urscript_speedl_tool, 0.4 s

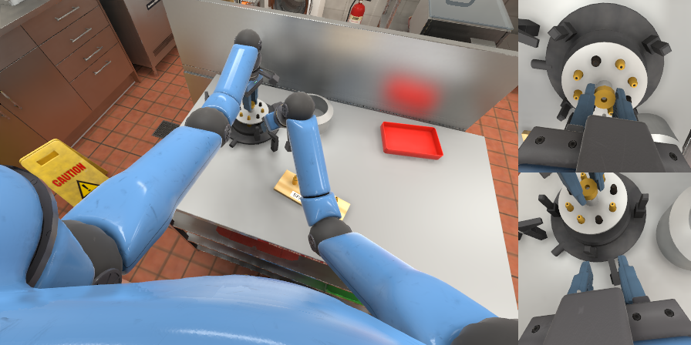R 39 581 535, -25 82 51, 89 0 45, 39. L -32 599 657, 0 100 0, 56 0 83, 29. Base. Camera 1606, 0 86 51, 100 0 0

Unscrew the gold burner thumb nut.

speedl(in_tool([0.000, 0.000, 0.000, 0.00, 0.00, 0.00]), a=5) # right
rq_move(150) # right
speedl(in_tool([0.001, 0.001, -0.001, -0.01, 0.00, -2.09]), a=5) # left
rq_move(201) # left
set_base([0.000, 0.000, 0.000])
